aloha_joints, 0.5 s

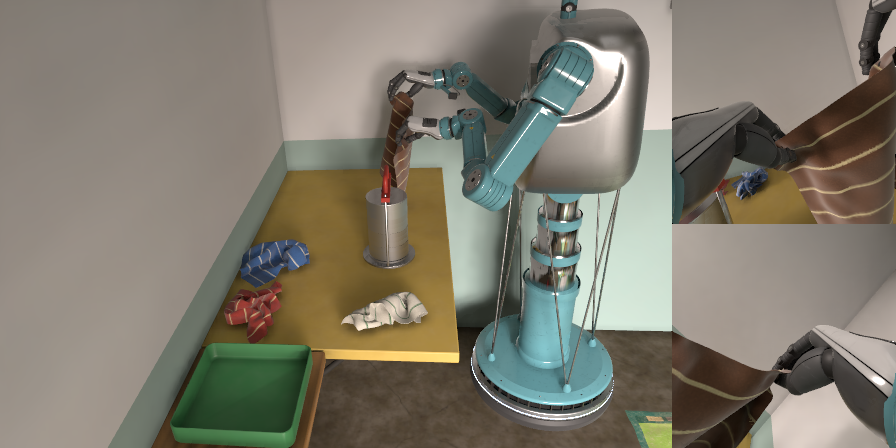R joints 15 14 -18 128 4 -48 11, 528 -123 339, 72 19 -66, 62 23 75, 0, tips 15 43 123, 22 52 125, 5 53 124. L joints 33 23 -69 123 -38 -83 97, 467 38 260, 67 -28 -69, -74 -35 -57, 0, tips 14 -40 125, 20 -50 126, 4 -48 126. Torso joints 390. Base. Camera 118 1585 865, 31 -82 -48, -95 -31 -8
[0.577, 0.403, -1.209, 2.141, -0.663, -1.456, 1.688, 0.00, 0.014, -0.040, 0.125, 0.020, -0.050, 0.126, 0.004, -0.048, 0.126, 0.256, 0.237, -0.308, 2.226, 0.061, -0.838, 0.187, 0.00, 0.015, 0.043, 0.123, 0.022, 0.052, 0.125, 0.005, 0.053, 0.124, 0.390, 0.000, 0.000, 0.000]

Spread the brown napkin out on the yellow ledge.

[0.676, 0.487, -1.264, 2.257, -0.624, -1.547, 1.399, 0.00, 0.017, -0.059, 0.118, 0.019, -0.038, 0.120, 0.005, -0.041, 0.123, 0.142, 0.220, -0.289, 2.267, 0.008, -0.826, 0.210, 0.00, 0.017, 0.053, 0.119, 0.021, 0.043, 0.121, 0.004, 0.051, 0.123, 0.391, 0.000, 0.000, 0.000]
